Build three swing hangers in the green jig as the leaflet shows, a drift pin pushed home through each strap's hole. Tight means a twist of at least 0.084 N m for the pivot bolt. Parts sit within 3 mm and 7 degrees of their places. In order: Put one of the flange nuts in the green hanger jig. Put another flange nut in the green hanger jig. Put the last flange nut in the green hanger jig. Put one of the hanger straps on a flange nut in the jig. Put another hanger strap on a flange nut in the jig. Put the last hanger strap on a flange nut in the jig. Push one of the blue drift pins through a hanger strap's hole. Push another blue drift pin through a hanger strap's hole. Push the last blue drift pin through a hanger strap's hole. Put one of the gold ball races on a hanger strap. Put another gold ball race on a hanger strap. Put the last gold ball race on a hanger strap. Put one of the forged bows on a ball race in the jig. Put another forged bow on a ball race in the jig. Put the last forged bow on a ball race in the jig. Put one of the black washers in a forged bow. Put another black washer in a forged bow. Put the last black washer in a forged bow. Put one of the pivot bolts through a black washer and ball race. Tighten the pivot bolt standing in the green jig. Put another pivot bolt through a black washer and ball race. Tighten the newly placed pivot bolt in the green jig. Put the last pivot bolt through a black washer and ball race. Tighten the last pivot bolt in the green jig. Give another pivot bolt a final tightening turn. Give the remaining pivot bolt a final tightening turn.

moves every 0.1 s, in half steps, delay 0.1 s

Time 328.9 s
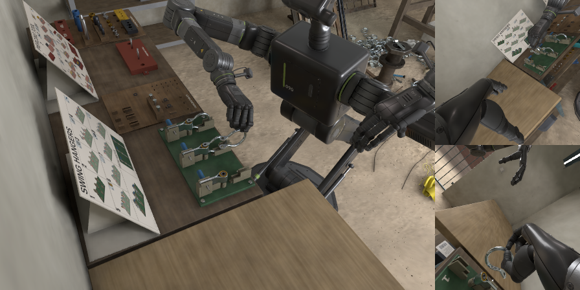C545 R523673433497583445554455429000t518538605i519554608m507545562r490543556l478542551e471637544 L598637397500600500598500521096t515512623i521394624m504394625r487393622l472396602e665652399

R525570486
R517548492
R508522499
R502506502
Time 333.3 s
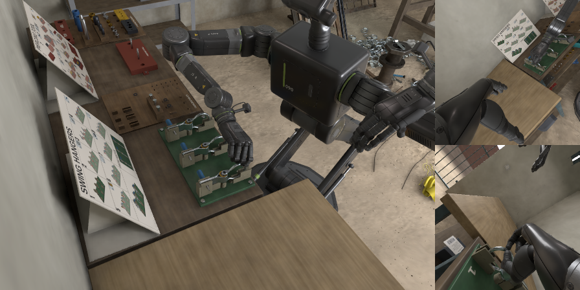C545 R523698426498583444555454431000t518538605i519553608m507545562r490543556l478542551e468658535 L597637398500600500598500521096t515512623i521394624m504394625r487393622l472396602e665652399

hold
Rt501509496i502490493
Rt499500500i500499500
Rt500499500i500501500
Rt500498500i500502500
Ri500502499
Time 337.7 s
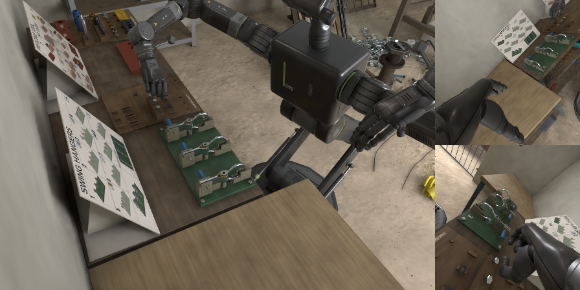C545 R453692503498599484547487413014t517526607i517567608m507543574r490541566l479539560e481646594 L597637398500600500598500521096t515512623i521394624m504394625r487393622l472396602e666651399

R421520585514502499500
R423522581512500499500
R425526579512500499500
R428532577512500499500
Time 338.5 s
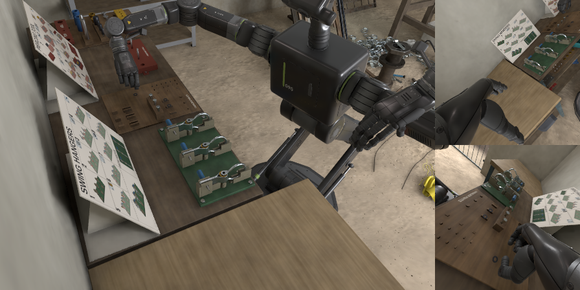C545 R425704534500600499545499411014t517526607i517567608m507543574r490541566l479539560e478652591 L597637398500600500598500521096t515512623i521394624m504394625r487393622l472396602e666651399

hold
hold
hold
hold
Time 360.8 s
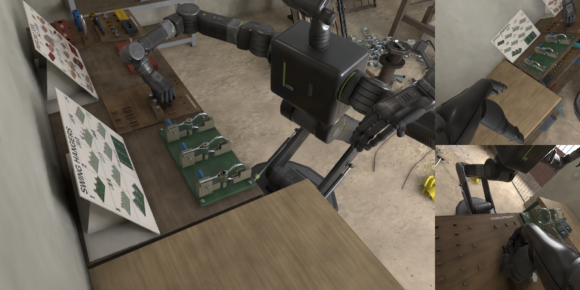C545 R455714525500600500592500461005t517532607i518560609m506544574r490540566l478539560e477661591 L597637398500600500598500521096t515512623i521394624m504394625r487393622l472396602e666651399

Rt500504500
Rt500500499i501496498
Rt500500499i501495498m500500498r500500498l501500498
Rm501500497r500500497
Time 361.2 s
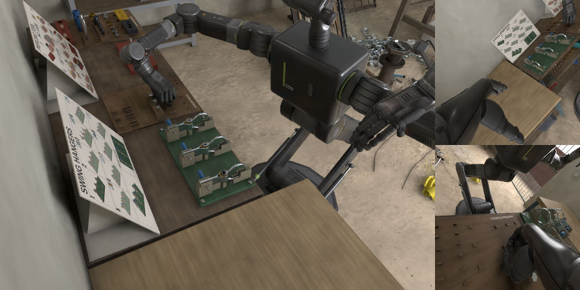C545 R455714525500600500592500461004t518533607i518560609m506544574r490540566l478539560e477661591 L597637398500600500598500521096t515512623i521394624m504394625r487393622l472396602e666651399

Rl501500497
Rm500500497r500500497
Rt500501499m500500497r500501498l500501498
Ri501495498r500501498l500501498
R500496502t500502498i501495497m500500498r500501498
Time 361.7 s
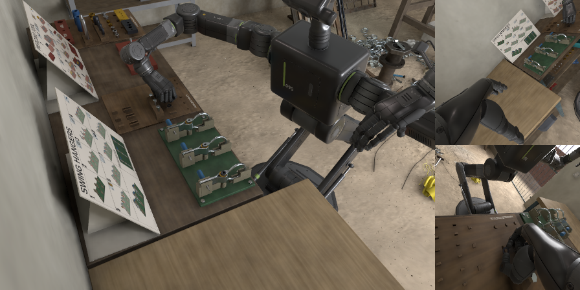C545 R455714525500600500592500461004t518533606i518560609m506544569r490540562l479539556e477661591 L597637398500600500598500521096t515512623i521394624m504394625r487393622l472396602e666651399

R500482502500502500500m500500498r500501498l500501498
R502466498t499502499m500501498r500501498
R509450483500508500500t500502500i501495498r500501498l500501498
R521446464500514500500m500500499
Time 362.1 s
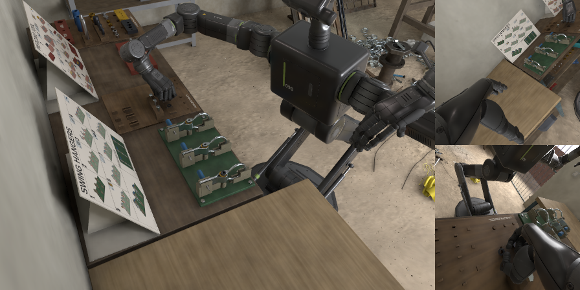C545 R455711525500600500592500460000t518534605i519555606m506544567r490542559l478541554e477660591 L597637398500600500598500521096t515512623i521394624m504394625r487393622l472396602e666651399

R533448439500522500500t500501502i500500502m500499508r500498507l501498506e495480490
R541452422500524500500t500503501i500497501
R547460412500526500500t500504501i500497501
R545470416500524500500t500505500l500500502
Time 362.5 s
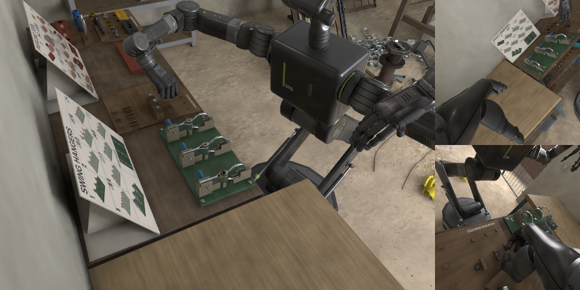C545 R461701514500600500585500448000t518536606i519554608m507543572r490540564l479539558e476657589 L597637398500600500598500521096t515512623i521394624m504394625r487393622l472396602e665652399

R528484447t500504500
Rt500504500
R500500502498502500500t500501499i500497499m500500499l500500499
R500500504t500502498i500497498m500500497r500501498l500500498
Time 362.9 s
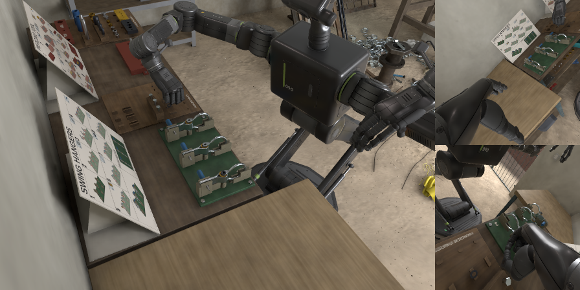C545 R467697502500600501579501439000t518540607i519552608m507543574r490540566l479539560e474655584 L597637398500600500598500521096t515512623i521394624m504394625r487393622l472396602e665652399

Rr500500497l500500497
Rm500500497r500500497
R500496504500496500500t500501499i500499499
R497490510500488500500t500496500i499505500m500500501r500500501l501500501
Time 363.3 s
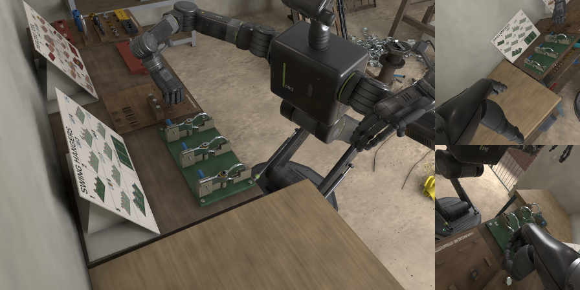C545 R467698502500600500579500439000t518540606i519551607m507543571r490540563l479539557e474655585 L597637398500600500598500521096t515512623i521394624m504394625r487393622l472396602e665652399

R493486517500478500500t500490500i499513500r500500502l500500502
R488486527500470500500t500490499i498515500m500500503
R485490535500466500500t500490500r500500502l500500502
R482494542500464500500m499500502
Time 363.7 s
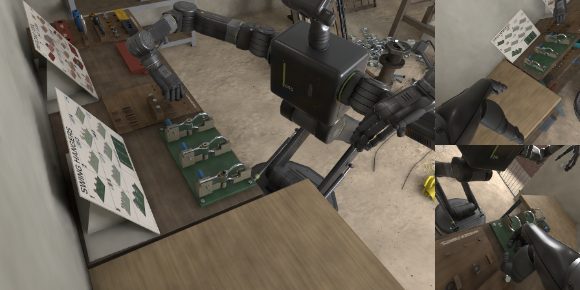C545 R466696505500600500587500450006t517532606i518562607m507543572r490540565l479539558e474655583 L597637398500600500598500521096t515512623i521394624m504394625r487393622l472396602e665652399

R482500544500462500500i500502500
R482504544500462500500m500500501
R480508546502462500500
R480514546502462500500
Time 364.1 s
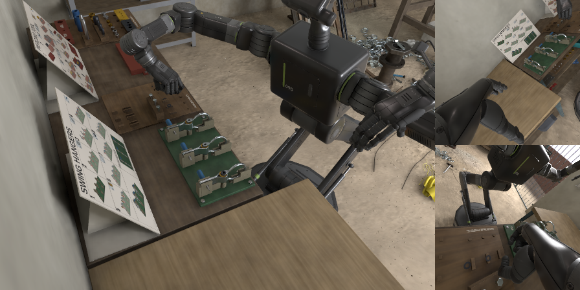C545 R462696514500600499597500474014t518526606i517567607m506543574r490540566l479539560e473656583 L597637398500600500598500521096t515512623i521394624m504394625r487393622l472396602e665652399

R480520546502462500500e500498498
R482528544500466500500
R483530540500470500500
R489534531500478500500
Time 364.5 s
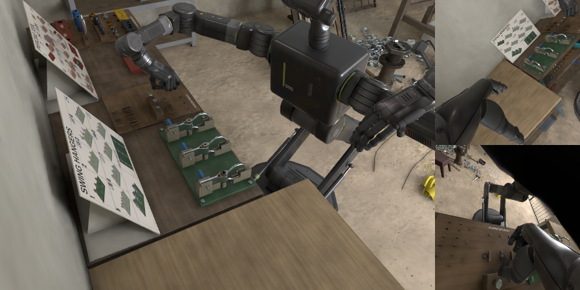C545 R457700523500600500600500500014t518526606i517568607m506543574r490540566l479539560e473656582 L597637398500600500598500521096t515512623i521394624m504394625r487393622l472396602e665651399

R494524519502486500500
R497512508
R500502502500498502500
hold
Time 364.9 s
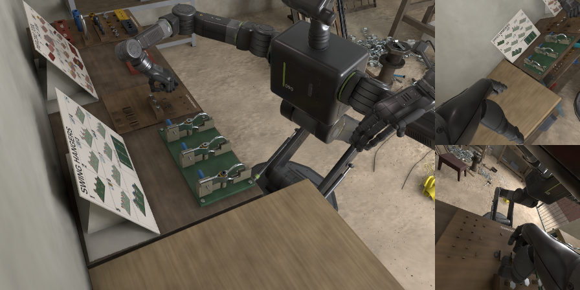C545 R455705527501600500599499511014t518526606i517568607m506543574r490540566l479539560e473658583 L597637398500600500598500521096t515512623i521394624m504394625r487393622l472396602e665652399

hold
hold
hold
hold
R498516502
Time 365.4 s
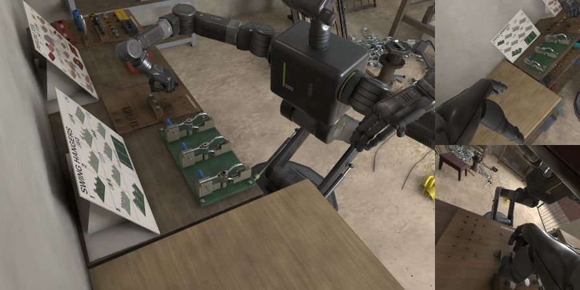C545 R455705527500600500599500511014t518526606i517568607m506543574r490540566l479539560e473658583 L597637398500600500598500521096t515512623i521394624m504394625r487393622l472396602e665652399

R496536504
R498544504
R498536504
R500530502
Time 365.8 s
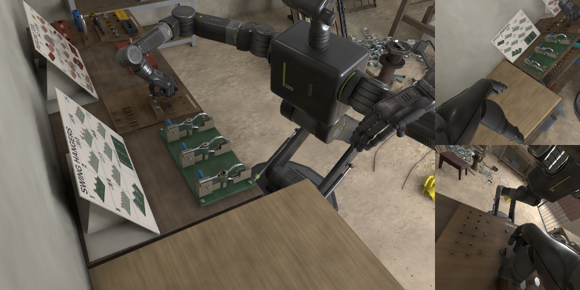C545 R455712528500600500599500511014t518526606i517568607m506543574r490540566l479539560e473660583 L597637398500600500598500521096t515512623i521394624m504394625r487393622l472396602e665652399

R502522502t499500500
R502512500
hold
R500500500
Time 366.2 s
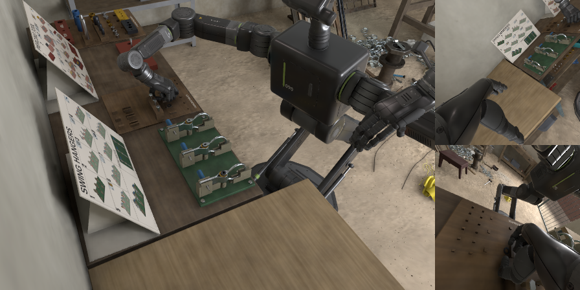C545 R455716528500600500599500511014t518526606i518568607m506543574r490540566l479539560e473661583 L597637398500600500598500521096t515512623i521394624m504394625r487393622l472396602e665652399

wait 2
Rt500505500i500496500
hold
Ri500500501
hold
Rt499502500i500501500
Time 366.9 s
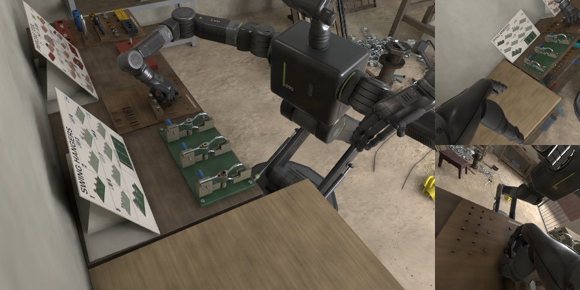C545 R455716528500600500599500511010t518530606i517567608m506543574r490540566l479539560e473661583 L597637398500600500598500521096t515512623i521394624m504394625r487393622l472396602e665652399

Rt499502500
Rt499502500
Rt499502500
R502500500t499502500
Rt499502500
Rt499502500
hold
Rt499502500
Rt499499499i500498500m500500499
Rt499501498i500497499m500500497r500500497l500500498
Rl501500497
Rm500500497r500500497
Rm500500497r500500497l501500497
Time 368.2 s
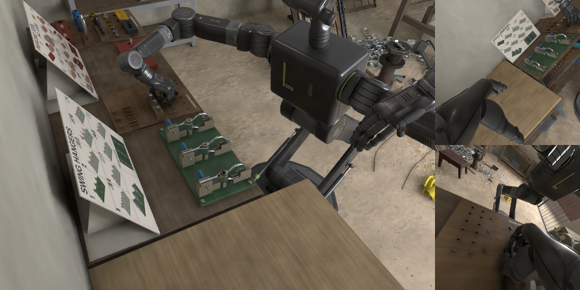C545 R455716528500600500599500511008t518533605i517567607m507543572r490540564l479539558e473661583 L597637398500600500598500521096t515512623i521394624m504394625r487393622l472396602e665652399

hold
Rm500500497r500500497l500500498
hold
Ri500497500m500500497
Rt499499501i500498500m500500501r500501501
Rt499496502i500500501m500500504r500500502l500500502
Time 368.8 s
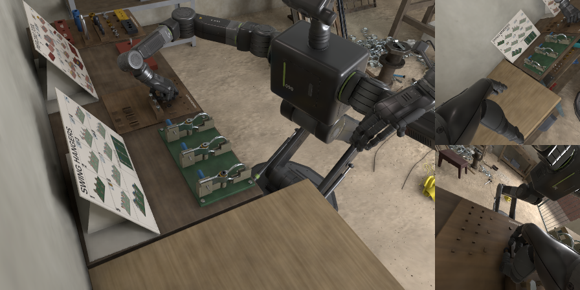C545 R455716528500600500599500511007t518533605i517567607m507543567r491540560l479539554e473661583 L597637398500600500598500521096t515512623i521394624m504394625r487393622l472396602e665652399

Rt499493503i500501501m500500506r499501505l500501504
Rm500500506
Rt499494501r500501503l500500503
Rt499496500i500501501r500500502
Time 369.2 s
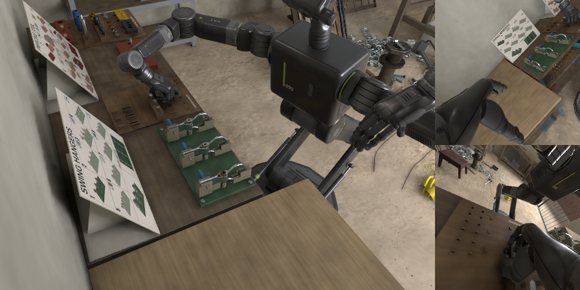C545 R455716528500600500599500511012t518528607i518567607m507543573r490541564l479540558e473661583 L597637398500600500598500521096t515512623i521394624m504394625r487393622l472396602e665652399

Rt498496500
R500488500i499502501
R500464498t498499500
R502446496
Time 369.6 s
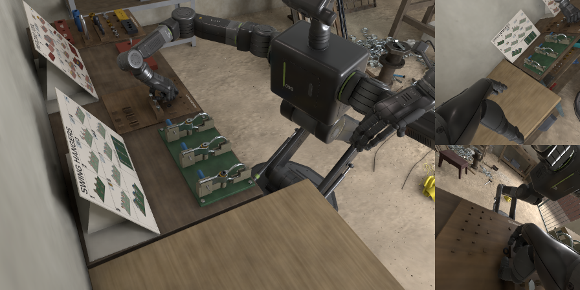C545 R455715528500600500599500511017t517524607i517568608m507543574r490540566l479539559e473661583 L597637398500600500598500521096t515512623i521394624m504394625r487393622l472396602e665652399

R501442494t499501499i500499499e497480494
R504458496e497482494
R502478498t501502500
hold
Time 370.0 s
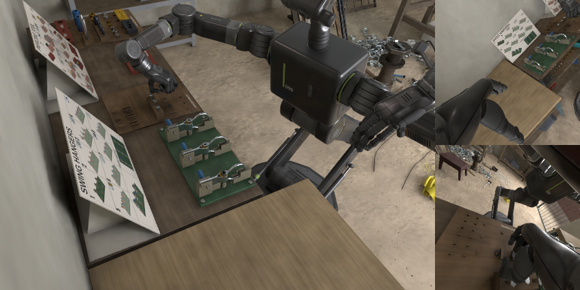C545 R455705527500600500599500511016t516525606i517568608m507543574r490540566l479539559e473658582 L597637398500600500598500521096t515512623i521394624m504394625r487393622l472396602e665652398

hold
hold
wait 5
R500518504
R501538508
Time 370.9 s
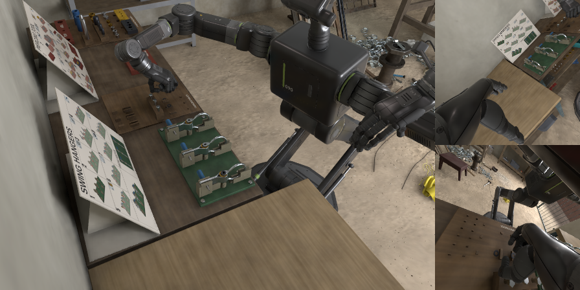C545 R455705526500600500599500511014t517526607i517568607m507543574r490540566l479539559e473657582 L597637398500600500598500521096t515512623i521394624m504394625r487393622l472396602e665652398

R501544508
R501536506
R500530502
R502524502
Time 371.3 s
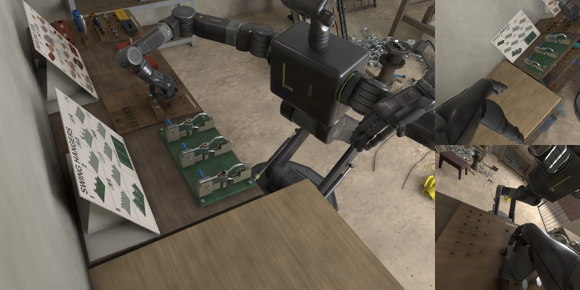C545 R455713528500600500599500511015t517526607i517568607m507543574r490540566l479539559e473660583 L597637398500600500598500521096t515512623i521394624m504394625r487393622l472396602e665652398

R502514500
hold
hold
Ri500500501
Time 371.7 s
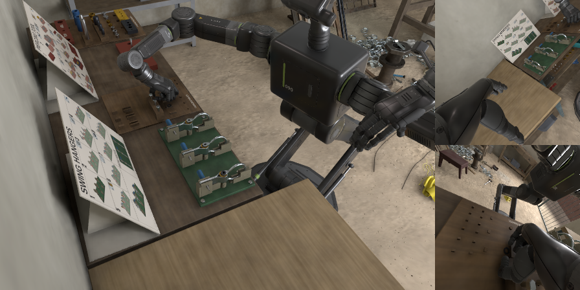C545 R455716528500600500599500511015t518526606i517567607m507543574r490540566l479539559e473661583 L597637398500600500598500521096t515512623i521394624m504394625r487393622l472396602e665652398

hold
Rt500504500i501496501
Rt500505500
Ri500498501
Ri499501500
R498502500t499503500
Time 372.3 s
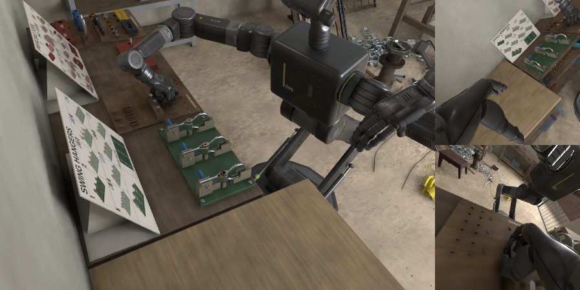C545 R455716528500600500599500511010t519529607i518566608m507543574r490540566l479539559e473661583 L597637398500600500598500521096t515512623i521394624m504394625r487393622l472396602e665652398

hold
Rt499502500
Rt499502500
Rt499502500
Rt499502500
Rt499502500
hold
Rt499502500
Rt499499499i500498500m500500499
Rt499500498i500497499m500500497r500500497l500500498
Rl501500497
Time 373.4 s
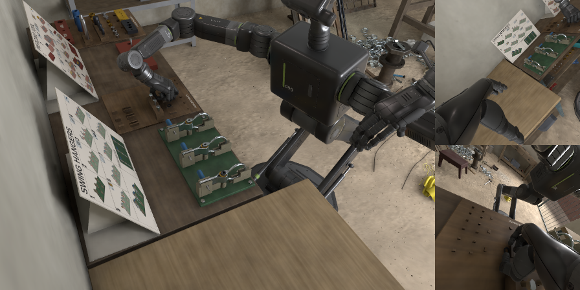C545 R455716528500600500599500511007t518533606i517567607m507543574r490540566l479539559e473661583 L597637398500600500598500521096t515512623i521394624m504394625r487393622l472396602e665652398

Rm500500497r500500497
Rm500500497r500500497l501501497
hold
Rm500500497r500500497l500500498
Rm500500497r500501498l500501498
Ri500497500l500500499
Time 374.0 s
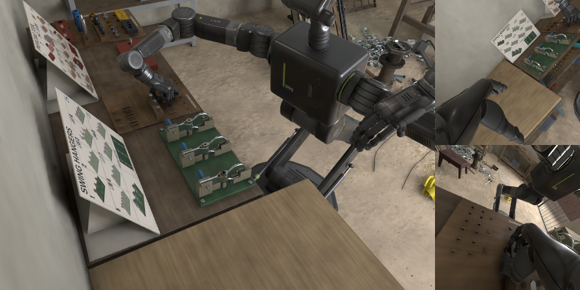C545 R455716528500600500599500511007t518533605i517567607m507543569r490540561l479540555e473661583 L597637398500600500598500521096t515512623i521394624m504394625r487393622l472396602e665652398

Rt499499501i500498500m500500501r500500501l500500501
Rt499496502i500500501m500500505r500500502
Rt499494503i500501501m500500506r500499506l501498503
Rt499494502m500500506l501498503
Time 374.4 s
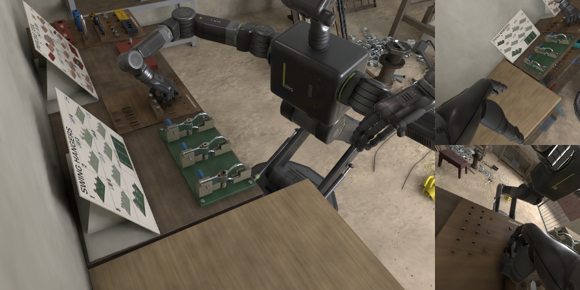C545 R455716528500600500599500511009t518531606i517566607m507543570r490541561l478540555e473661583 L597637398500600500598500521096t515512623i521394624m504394625r487393622l472396602e665652398

Rt499494501r500500504
Rt499495500i500501501l500500502
Ri499501501
R500488500t498497500
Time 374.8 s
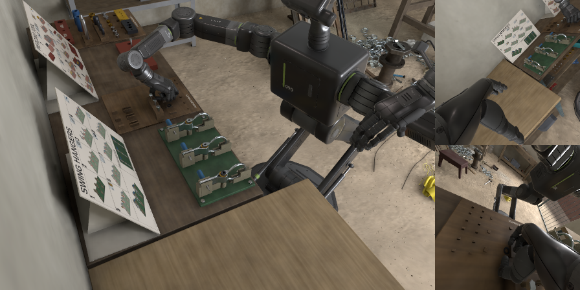C545 R455716528500600500599500511015t518526607i518567607m507543575r490540566l479538558e473661583 L597637398500600500598500521096t515512623i521394624m504394625r487393622l472396602e665652398

R500464498i499502501l500501501
R502446496t499500500
R501442494i500500499
R504458496t499502500
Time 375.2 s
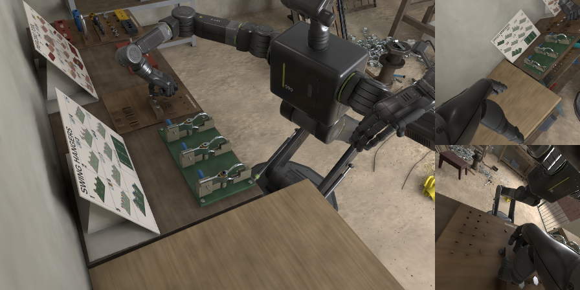C545 R455709527500600500599500511017t517524607i517569608m507543575r490540566l479539559e473660583 L597637398500600500598500521096t515512623i521394624m504394625r487393622l472396602e665652398

R502478498t500502500
hold
Rt501501500
R500500502
Re500492498
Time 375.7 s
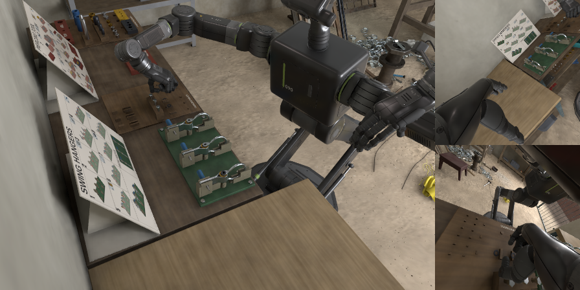C545 R455705526500600500599500511015t517526607i517568607m507543575r490540566l479539559e473658582 L597637398500600500598500521096t515512623i521394624m504394625r487393622l472396602e665652398

hold
R502498502500500500500
hold
hold
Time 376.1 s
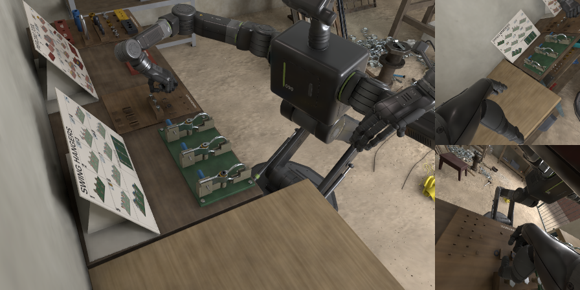C545 R455705527500600500599500511015t517526607i517568607m507543575r490540566l479539559e473657582 L597637398500600500598500521096t515512623i521394624m504394625r487393622l472396602e665652399

hold
R500516504
R501536506
R501542508
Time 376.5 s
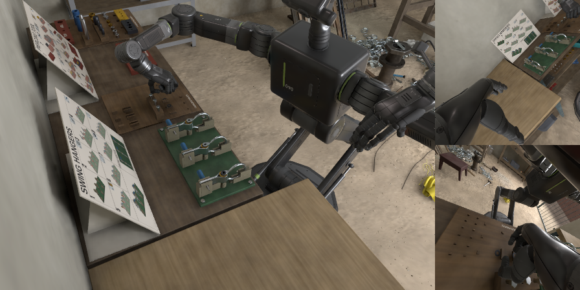C545 R455708527500600500599500511015t517526607i517568607m507543575r490540566l479539559e473658582 L597637398500600500598500521096t515512623i521394624m504394625r487393622l472396602e665652399

R501536506
R502530504
R502524502
hold
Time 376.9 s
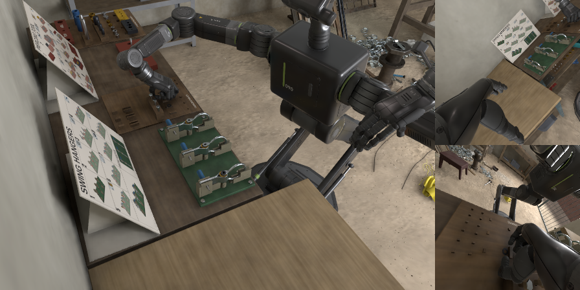C545 R455715528500600500599500511015t517526607i517568607m507543575r490540566l479539559e473660583 L597637398500600500598500521096t515512623i521394624m504394625r487393622l472396602e665652399

R500504500
hold
Rt499501500i500499501
hold
Rt500504500i501496501
Rt500504500i500496501
Rt500504500i500495501
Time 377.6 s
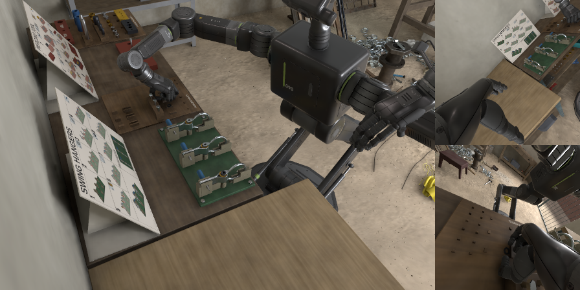C545 R455716528500600500599500511012t518528607i518566607m507543575r490540566l479539559e473661583 L597637398500600500598500521096t515512623i521394624m504394625r487393622l472396602e665652399

Rt500503500i500501500
Ri500501500
Rt499502500
Rt499502500
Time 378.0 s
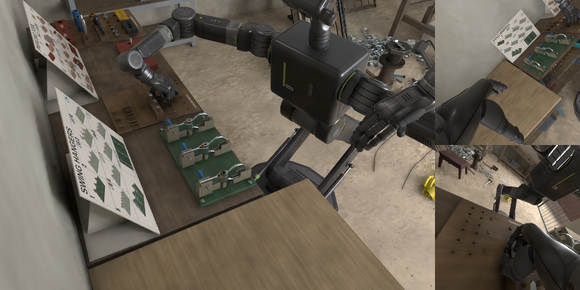C545 R455716528500600500599500511009t518531606i518566607m507543575r490540566l479539559e473661583 L597637398500600500598500521096t515512623i521394624m504394625r487393622l472396602e665652399

Rt499503500
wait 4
Rt500502500
Rt499500500
Rt499499499i500498500m500500499
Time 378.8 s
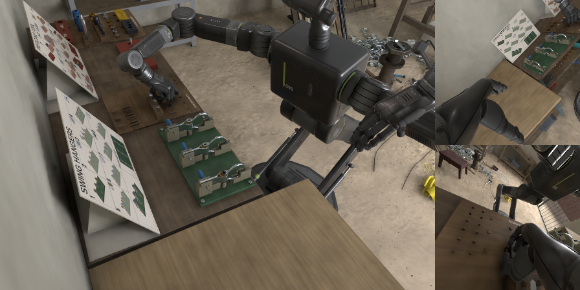C545 R455716528500600500599500511006t518534606i518567607m507543575r490540566l479539559e473661583 L597637398500600500598500521096t515512623i521394624m504394625r487393622l472396602e665652399

Rt499500498i500497499m500500497r500500497l500500497
Rt500500499l501500497
R500500500m500500497r500500497
Rm500500497r500500497l501501498
Ri500497500m500500497r500500497l500500498
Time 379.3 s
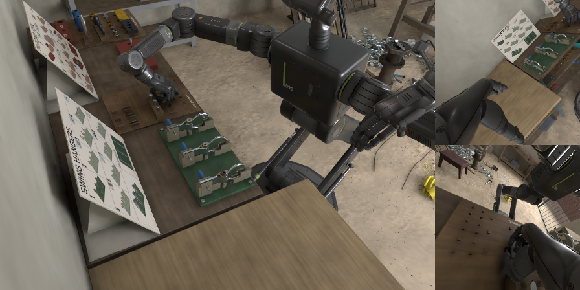C545 R455716528500600500599500511006t518534605i518566607m507543571r490540563l479539557e473661583 L597637398500600500598500521096t515512623i521394624m504394625r487393622l472396602e665652399

Rt499501500m500500497l500500498
Rr500500498l500500498
Rt499499500i500499500m499500500r499500500l501500500
Rt499495501i500501500m500500504r500500503l500500502
Rt499492502i500502500m500500506r500500504l499501504
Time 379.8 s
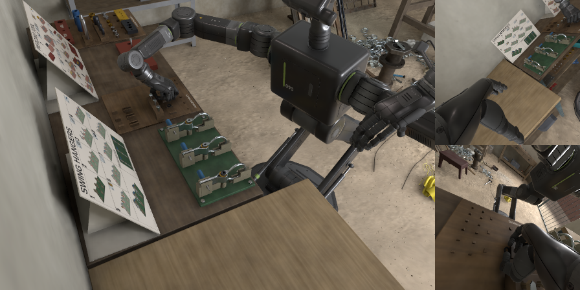C545 R455716528500600500599500511005t518534605i518565607m506543568r490540560l479540554e473661583 L597637398500600500598500521096t515512623i521394624m504394625r487393622l472396602e665652399

Rt499492503i500502501r500499503l500500505
Rt499494501i500502501r500500502
Rt499495500i499502501r500500502l501499502
Rt499496500
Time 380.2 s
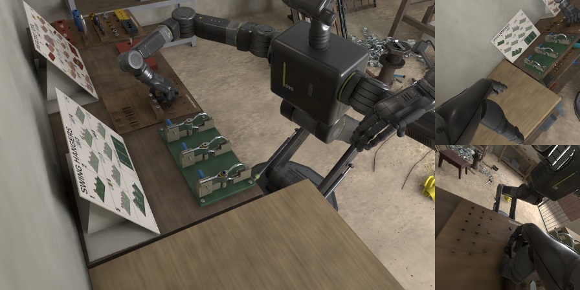C545 R455716528500600500599500511012t518528607i518567607m506543574r490539564l479540559e473661583 L597637398500600500598500521096t515512623i521394624m504394625r487393622l472396602e665652399

Rt499497500i499502501
hold
Rt500501499i500499500
Rt500504499i500497499m500500497r500501498l500500498
R500486500r500500497
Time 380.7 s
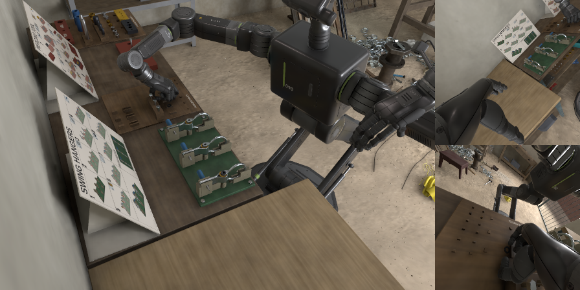C545 R455716528500600500599500511016t517525606i517567607m506543574r490540565l479539560e473661583 L597637398500600500598500521096t515512623i521394624m504394625r487393622l472396602e665652399

R500462498m500500497l501500497
R502444496t500502500m500500497r500500497
R503444494t500499501i500502501m500500503r500500502l500500502
R501458494r500501503l500500502
